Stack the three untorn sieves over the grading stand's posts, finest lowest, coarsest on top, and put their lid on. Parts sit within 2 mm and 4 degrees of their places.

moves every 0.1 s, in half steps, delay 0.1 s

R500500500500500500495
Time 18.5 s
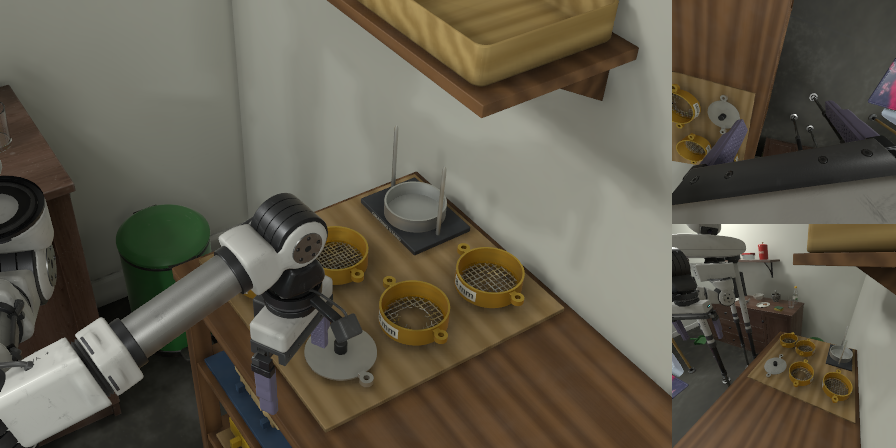C541 R485723432501600500449500414110e409688388

R502508516
R506520544498498497477
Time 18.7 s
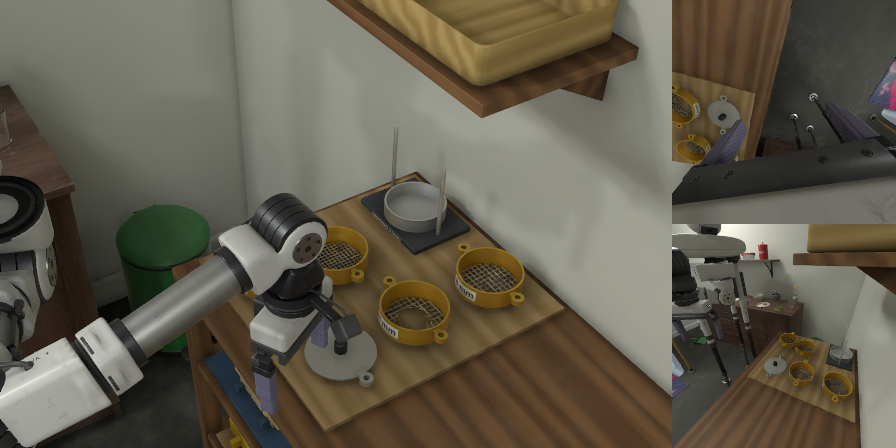C541 R485724432501600500449500414110e409688388

R512534574494494489500
R516544596491490482475
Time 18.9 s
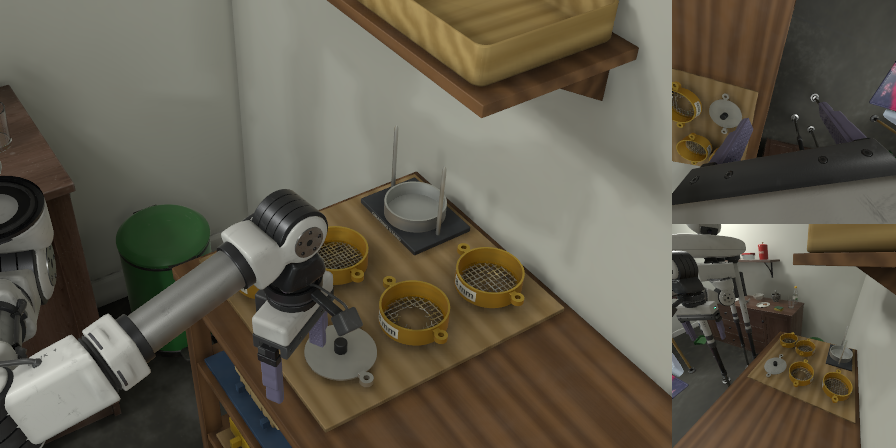C541 R486726437502600498450500413087e411688389

R522550610487486477500
R524552616486482473477
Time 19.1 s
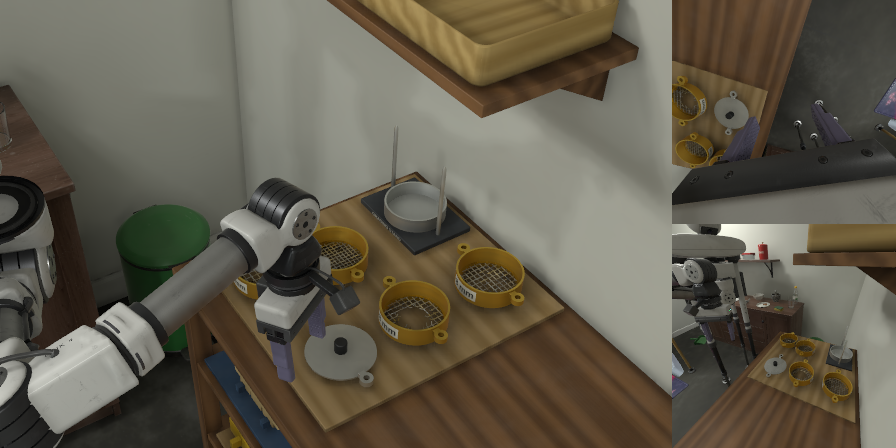C541 R488731448510599495454500411068e415687390

R522552617488482471500e574494534
R522550617490482470477e583496542
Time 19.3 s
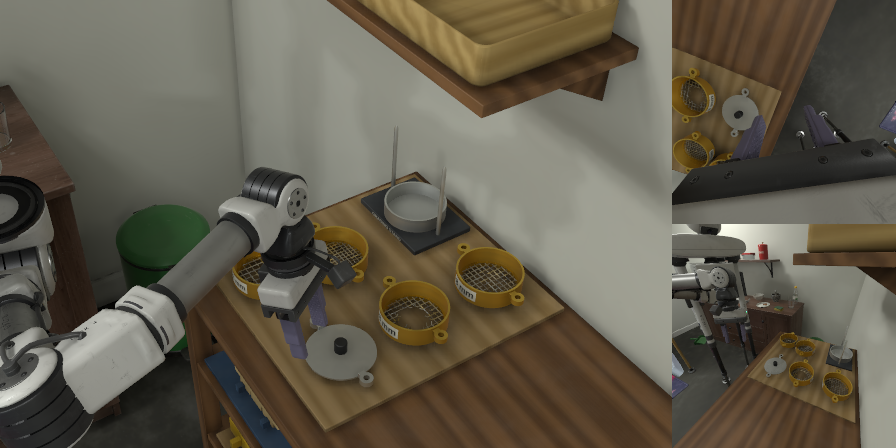C541 R490736460520598491460500408050e422686393

R523550618491482469500e590492554
R523550621490482467492e597488569
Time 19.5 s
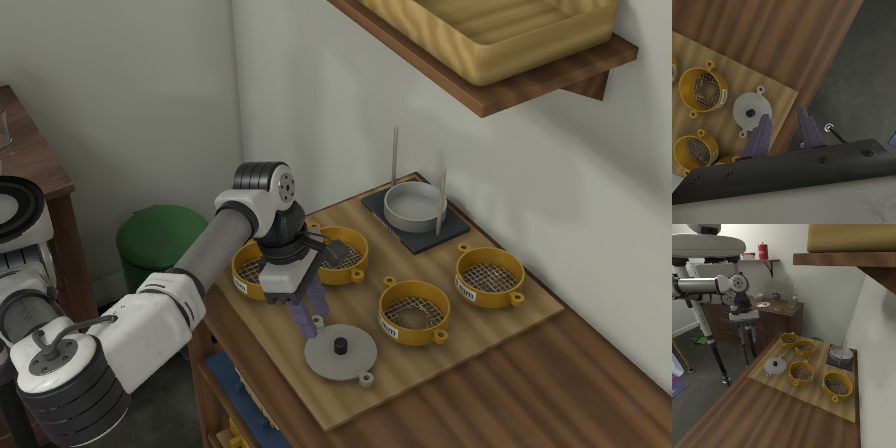C541 R492742472530595489466500406031e431685397

R522552620491482469500e601496581
R523552618493482468500e601504591
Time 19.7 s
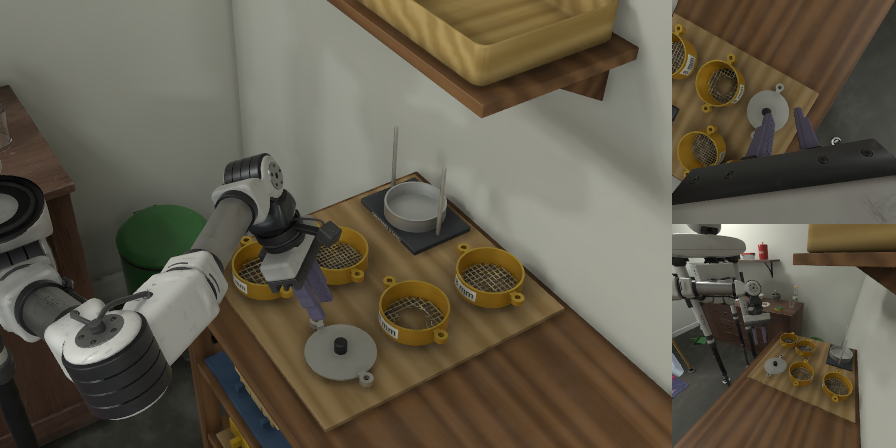C541 R494747485542590487472500404028e441684404

R525550620494482466500
R523550621496482468500
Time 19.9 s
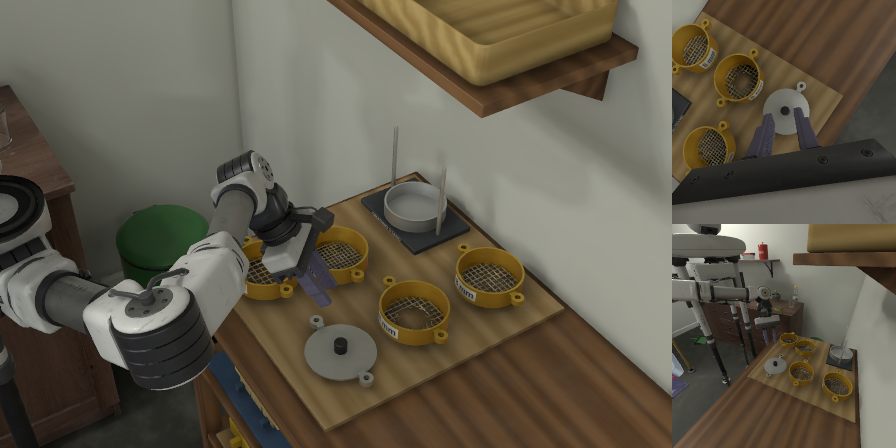C541 R497752497552585488478500403028e451684414

R523552621496484468500
R522552620496484468500
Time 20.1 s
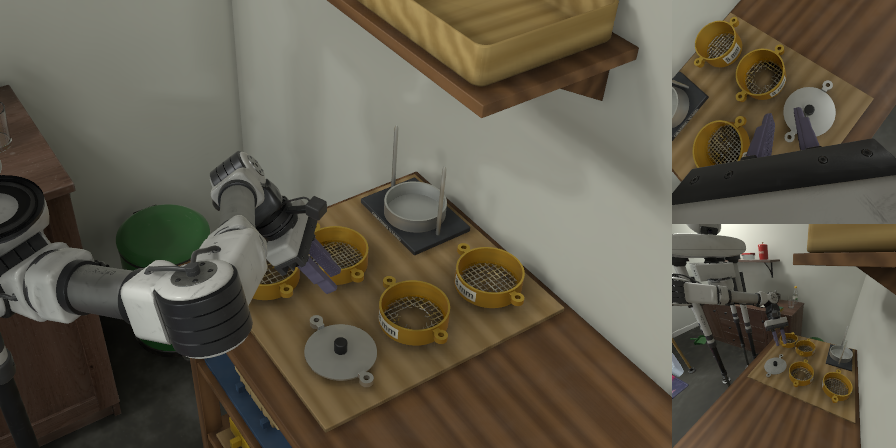C541 R499758510562578490484500401028e461686426

R519548607498486474500
R515542585498490484500
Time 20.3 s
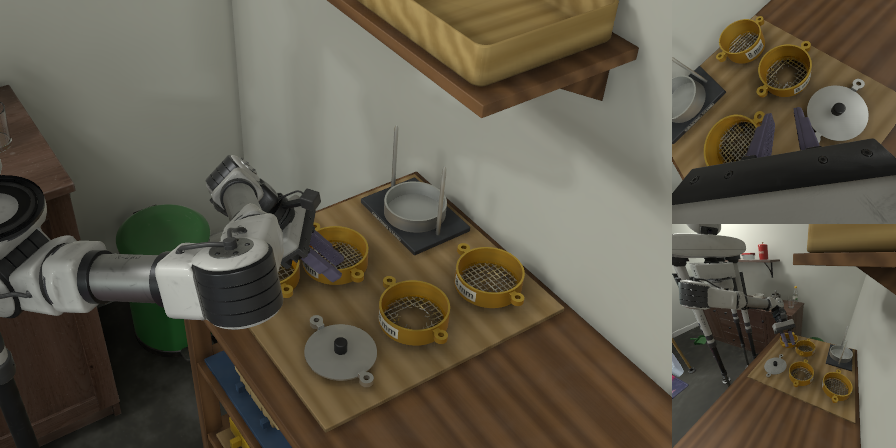C541 R501763522570571493490500401028e469689439

R511534557499496493500
R506522534
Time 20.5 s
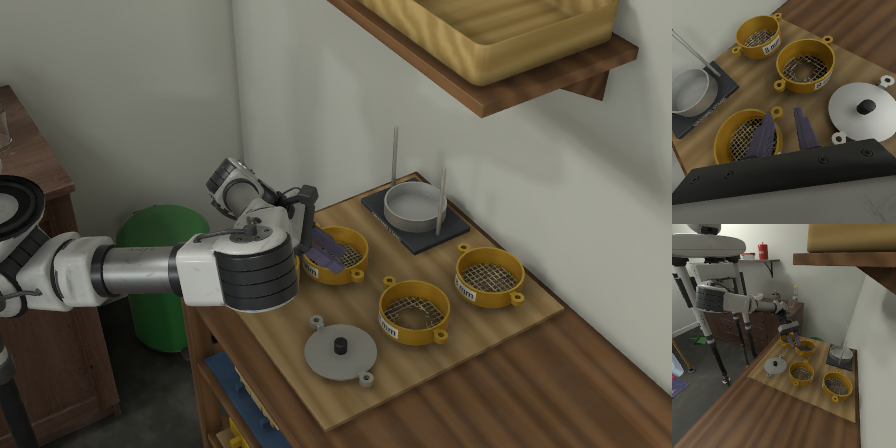C541 R502767530574567494493500400028e474693449

R502514516
R501508507
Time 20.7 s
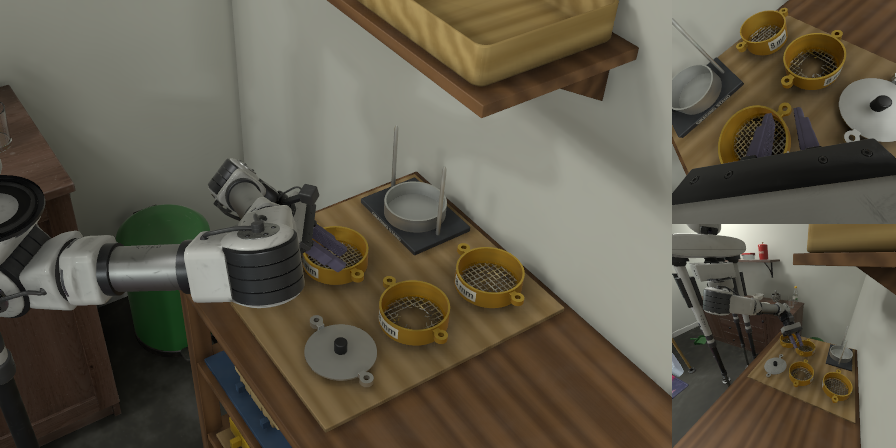C541 R502769533574567495493500400028e475696453

hold
hold
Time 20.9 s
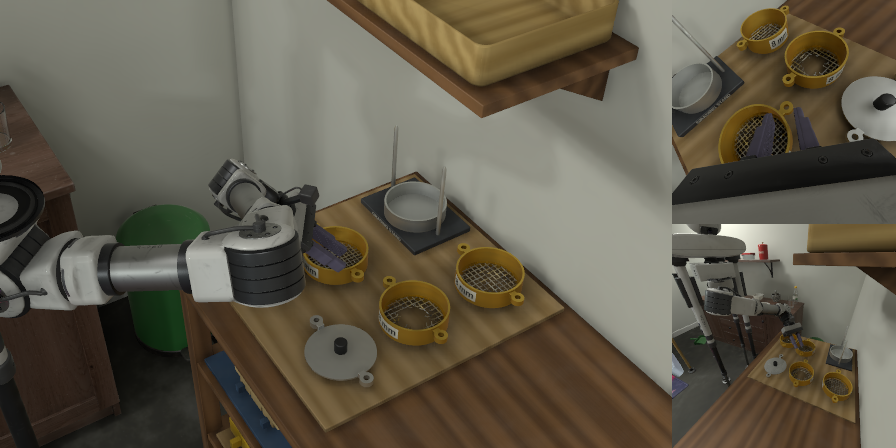C541 R502770533574567495493500400028e476696454

R500502500
R498516501
R498532501
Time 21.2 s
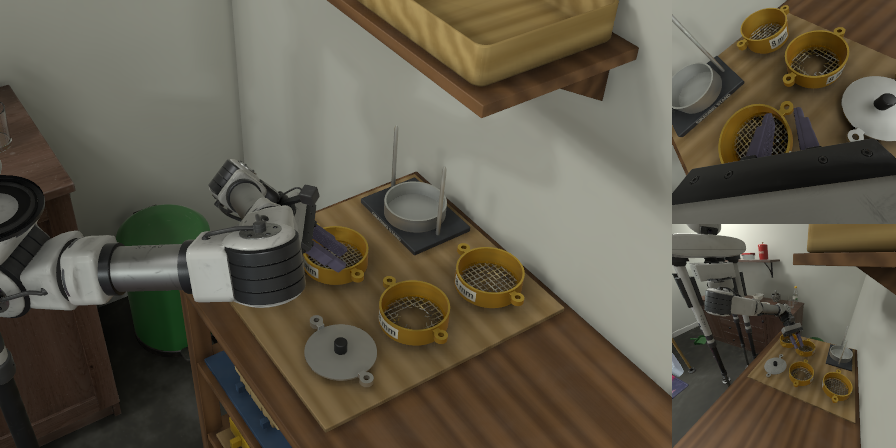C541 R502770533574567495493500400028e476697455

R498540501
R500536500498498501472
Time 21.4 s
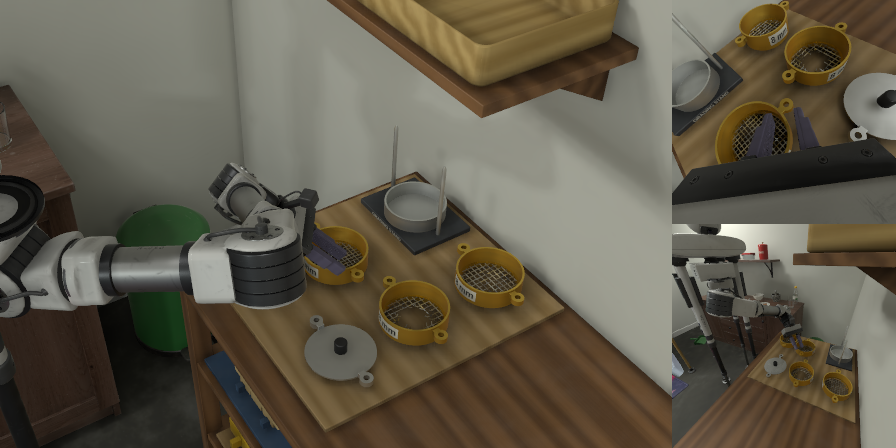C541 R502773534574567495493500400028e476699455

R500528500
R500520500500500500500
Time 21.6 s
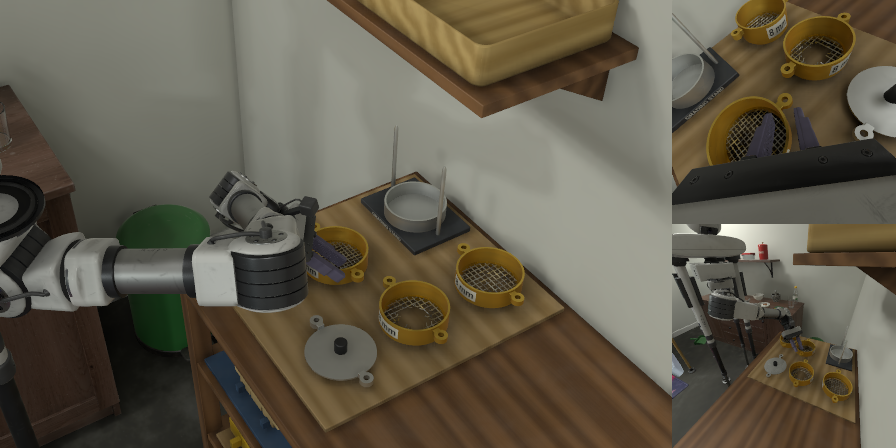C541 R502777534574567495493500400028e477701456

hold
R500504500
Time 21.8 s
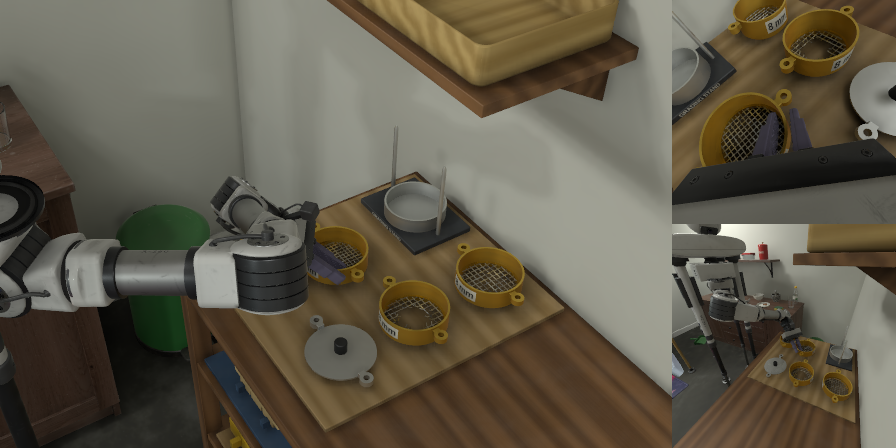C541 R502780534574567495493500400010e477702456

hold
hold
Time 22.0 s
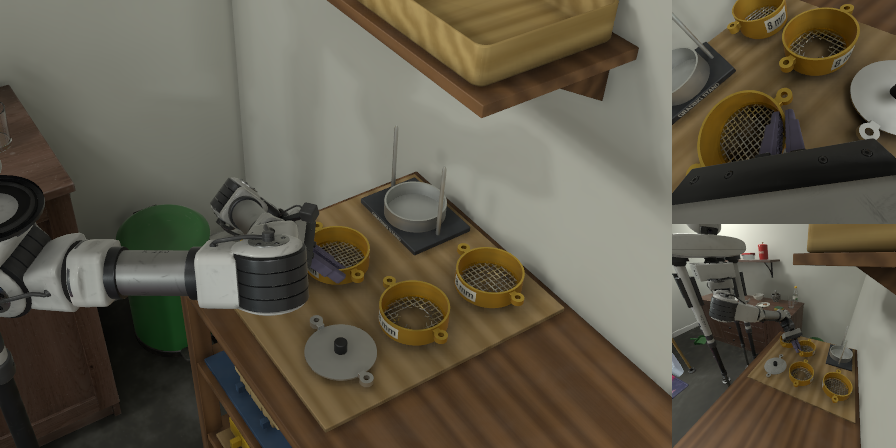C541 R502780534574567495493500400006e477703457

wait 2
R511476511
R526448523e496464508
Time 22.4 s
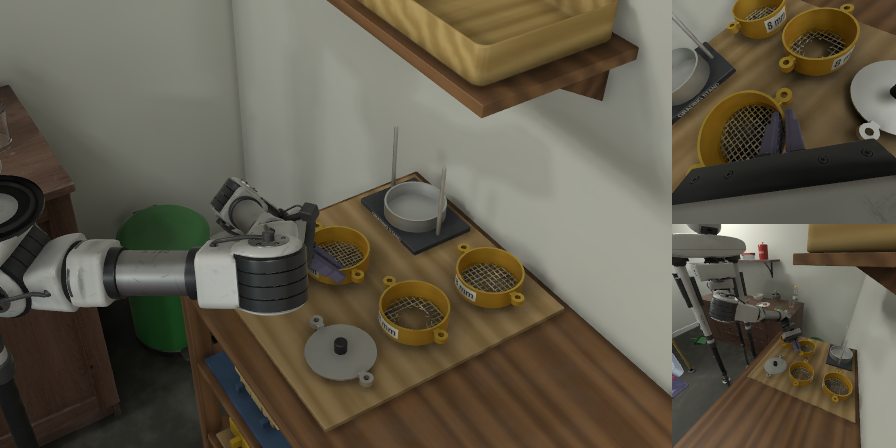C541 R502780534574567495493500400006e477703457

R543424540
R552418548502498499500
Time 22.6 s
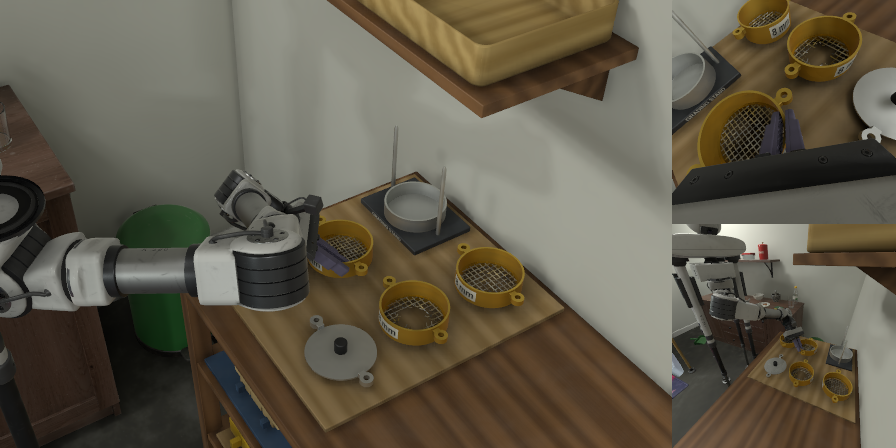C541 R505775536574567494493499400006e477700458

R558416556
R563420558502496499500
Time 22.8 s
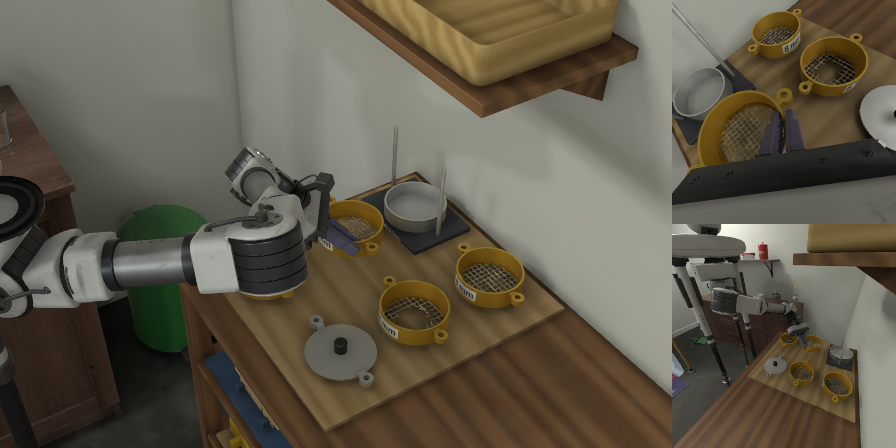C541 R510767541574567495493499400006e477696460

R564422559
R564426559502496499500
